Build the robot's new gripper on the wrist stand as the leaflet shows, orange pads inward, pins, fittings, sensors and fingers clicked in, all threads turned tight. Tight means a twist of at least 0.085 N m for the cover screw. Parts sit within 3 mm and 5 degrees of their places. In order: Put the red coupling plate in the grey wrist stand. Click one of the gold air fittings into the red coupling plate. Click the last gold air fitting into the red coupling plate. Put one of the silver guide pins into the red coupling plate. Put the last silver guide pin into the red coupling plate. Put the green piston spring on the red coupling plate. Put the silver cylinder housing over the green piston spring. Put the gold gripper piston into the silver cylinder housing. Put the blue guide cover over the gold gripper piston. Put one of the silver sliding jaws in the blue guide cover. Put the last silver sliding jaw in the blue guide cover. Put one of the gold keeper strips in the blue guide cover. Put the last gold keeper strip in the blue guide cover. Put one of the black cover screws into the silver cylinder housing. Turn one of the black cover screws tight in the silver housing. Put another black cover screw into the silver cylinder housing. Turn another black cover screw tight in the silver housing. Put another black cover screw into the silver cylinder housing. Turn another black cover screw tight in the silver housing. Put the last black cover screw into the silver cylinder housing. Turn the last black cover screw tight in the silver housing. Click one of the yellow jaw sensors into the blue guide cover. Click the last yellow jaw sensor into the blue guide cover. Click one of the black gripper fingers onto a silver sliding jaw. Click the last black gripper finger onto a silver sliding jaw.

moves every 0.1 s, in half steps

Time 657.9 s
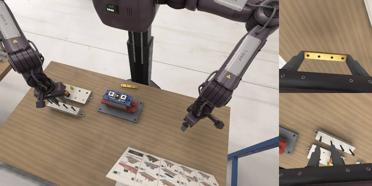C560 R402676338500600500402500479026e372570396 L558690315500600500420500439103e599587365

L406472532500528500500
L406472532500528500500
L405474534500528500500e460490450
L405476534502528501500e452488447
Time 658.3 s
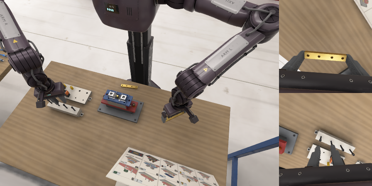C560 R402676338500600500402500479026e372570396 L535684322500600500408500461103e593585357

L406478532502530501500e442490445
L405478534500530500500e436490445
L403478533500528500500e429492446
L404480531500528500500e422490448
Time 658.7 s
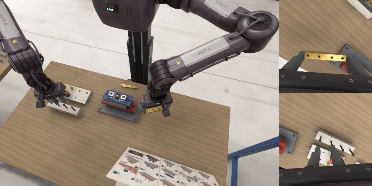C560 R402676338500600500402500479026e372570397 L513679329500600500402500482103e579583345

L406480532500528500500
L403482533499528502500
L404486536499530502500e404478465
L405484534499530502500e400470471
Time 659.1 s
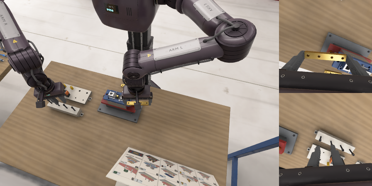C560 R402676338500600500402500479026e372570397 L492676335500600500400500505103e560580335

L406486532500528500500e397480479
L406492532502528501500e396476487
L421498527500524500500e410480495
L440502522499520502500e431494501
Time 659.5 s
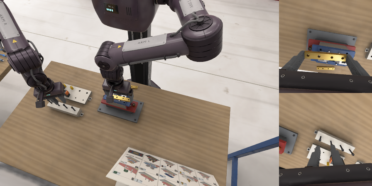C560 R401676338500600500402500479026e372570397 L471674342501600500403501526103e538575332

L466510515499512502500e461508500
L490518505e481514499
L501522503
L504520501
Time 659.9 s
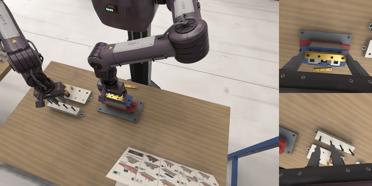C560 R402676338500600500402500479026e372570397 L466678343500600500405500531103e532577332

L502512501
hold
hold
hold
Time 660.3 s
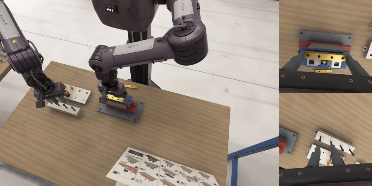C560 R402676338500600500402500479026e372570397 L466680343500600500405500531103e532578332

hold
hold
L504498501
L506498500
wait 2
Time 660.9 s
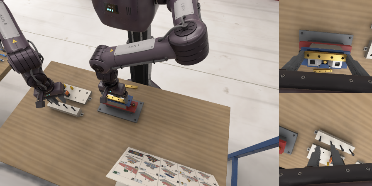C560 R402676338500600500402500479026e372570397 L467680343500600500405500531103e532578332

hold
L502500505
L502504507
L502508505500502500500
L501510503
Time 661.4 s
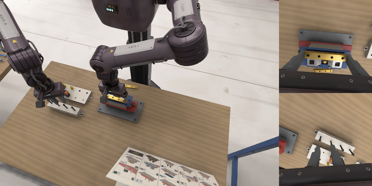C560 R402676338500600500402500479026e372570397 L467681344500600500405500531103e532579332

L502512501
L504510501
L503506503
hold
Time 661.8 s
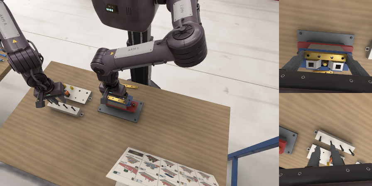C560 R402676338500600500402500479026e372570397 L467683344500600500405500532103e531580332

hold
L504502501500500500510
hold
hold
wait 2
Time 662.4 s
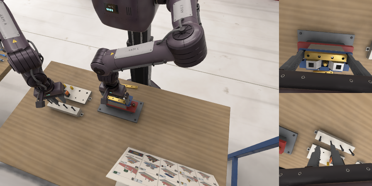C560 R402676338500600500402500479026e372570397 L467684344500600500405500532110e531580332

L501498503
hold
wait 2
L503482503
L505466509500498500500
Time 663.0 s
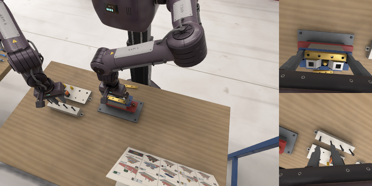C560 R402676338500600500402500479026e372570397 L467682344500600500405500532110e532579332

L511470528500496500500
L519486550500494500500
L525510572500492500500
L529530584500492500500e487524499
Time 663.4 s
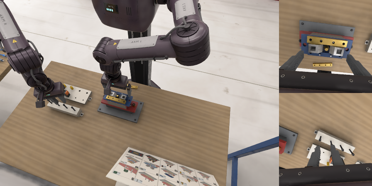C560 R402676338500600500402500479026e372570397 L470679352500600500404500528110e533579332

L531544585500492500500e483534500
Re501506496 L528552582500492500500e478544500
L528560577500492500500e476552501
L526566570500492500500e474556505
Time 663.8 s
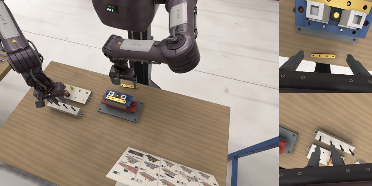C560 R402675338500600500402500479026e372570397 L476691372500600499402500521110e528589332

L522572560500494500500e476560508
L518572548500496500500
L512558530
L506540513
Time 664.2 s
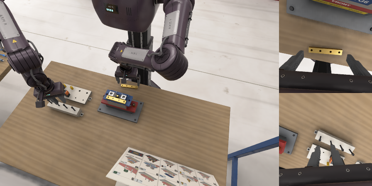C560 R402676338500600500402500479026e372570397 L480705382500600500402501518110e523601335

L505522504
hold
hold
hold
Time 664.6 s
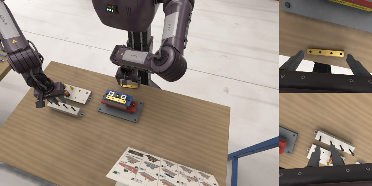C560 R402676338500600500402500479026e372570397 L480709383500600500402500518110e523603335

L502512501
L500526500
L502526501
L502520501
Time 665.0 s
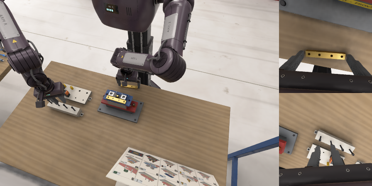C560 R402676338500600500402500479026e372570397 L480714383500600500402500518110e522606336

L502510501
hold
hold
L501500503500498500460
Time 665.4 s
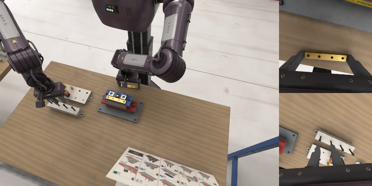C560 R402676338500600500402500479026e372570397 L480715383500600500402500518110e522607336

L502500501500498500460
L502500501500500500460
hold
L501498503499500502490
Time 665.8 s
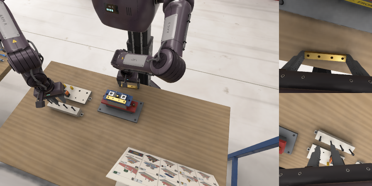C560 R402676338500600500402500479026e372570397 L480715383500600500401500517103e522607336

L502498501500500500490
L502500501500500500490
hold
hold
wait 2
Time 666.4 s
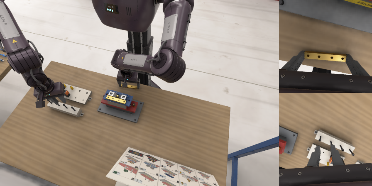C560 R402676338500600500402500479026e372570397 L480715383500600500401500517103e522607336

L502480501
L501458498
L498436488500502500500e510452485
L494418478500504500500e513436484
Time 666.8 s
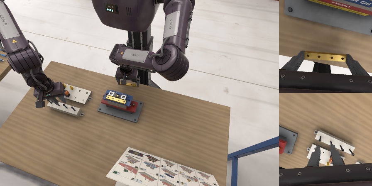C560 R402676338500600500402500479026e372570397 L480707381500600500402500518103e524601334

L490414466500506500500e521432485
L488416454500508500500e525432491
L483422446500508500500
L480426441501508498500
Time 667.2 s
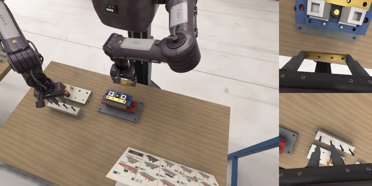C560 R402676338500600500402500479026e372570397 L476686370500600500403500524103e529586332

L480432436500510500500
L480442436500510500500
L483460444500508500500
L487478456500506500500
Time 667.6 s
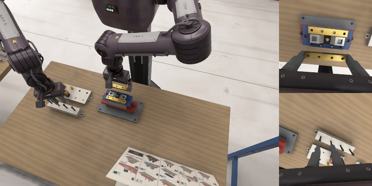C560 R402676338500600500402500479026e372570397 L471676356500600500405500530103e534577332

L492500476
L498514493
L502522501
L501520503
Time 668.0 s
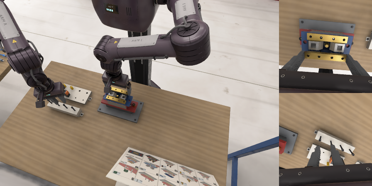C560 R402676338500600500402500479026e372570397 L471679354500600500405500531103e533578332

L501512503
hold
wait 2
L502500501
L501504498
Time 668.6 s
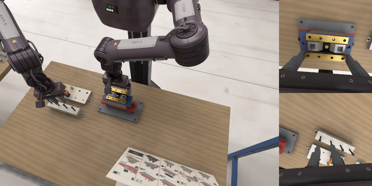C560 R402676338500600500402500479026e372570397 L470680354500600500405500531103e533579332

L501508498
L500510500
L501510503
L503510503
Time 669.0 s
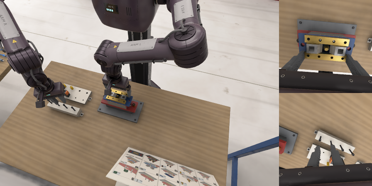C560 R402676338500600500402500479026e372570397 L470683353500600500405500531103e532581332

hold
hold
hold
L502500501500500500510
hold
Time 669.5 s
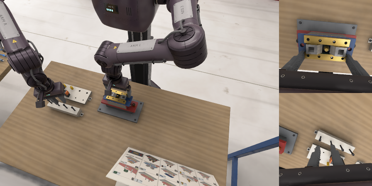C560 R402676338500600500402500479026e372570397 L470683353500600500405500531103e532581332

hold
hold
hold
hold
R510504508 L506480502
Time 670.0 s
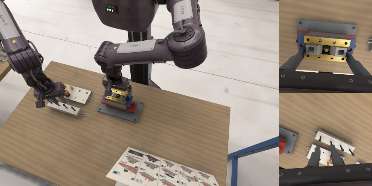C560 R402676338500600500402500479026e372570397 L470684353500600500405500531110e532581332

R516516515 L512460498e514470501
R519540518 L535454482
R519560516 L561456466
R515560510 L580466456
